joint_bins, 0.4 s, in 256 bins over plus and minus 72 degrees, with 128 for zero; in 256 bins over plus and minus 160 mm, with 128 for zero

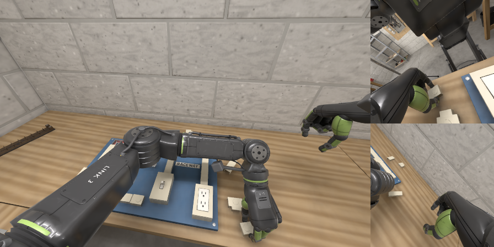R joints 124 73 -98 115 93 -75 28, 443 -291 232, 1 0 -100, 96 29 1, 25, tips 15 19 125, 15 75 125, 6 43 74, -10 40 66, -21 39 59. L joints 82 -6 -93 78 123 -81 -84, 283 -143 18, -6 -1 -100, 96 26 -6, 12, tips 15 -28 124, 15 -67 125, 6 -43 71, -10 -40 63, -21 -39 57. Torso joints 373. Base. Camera 108 11 497, 79 13 -60, 16 -99 0

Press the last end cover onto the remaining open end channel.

128 128 128 128 128 128 128 66 128 128 128 128 128 128 128 128 128 128 128 128 128 128 128 136 136 133 130 134 128 137 0 128 127 128 129 129 127 128 128 125 128 128 125 128 128 126 127 128 128 128
